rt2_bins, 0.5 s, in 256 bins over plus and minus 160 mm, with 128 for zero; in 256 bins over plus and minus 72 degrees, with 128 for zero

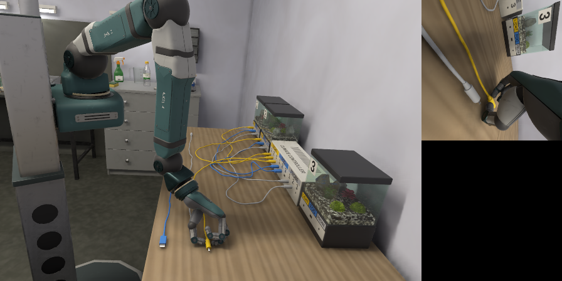R 231 -451 0, -29 -49 -82, 86 -51 1, 5, tips 17 33 106, 18 62 107, 7 44 74. Base. Camera -91 -897 491, 53 77 -35, 84 -54 8

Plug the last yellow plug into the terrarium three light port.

0 128 128 128 128 128 128 241 128 125 128 128 124 128 128 128 128 128 128 128
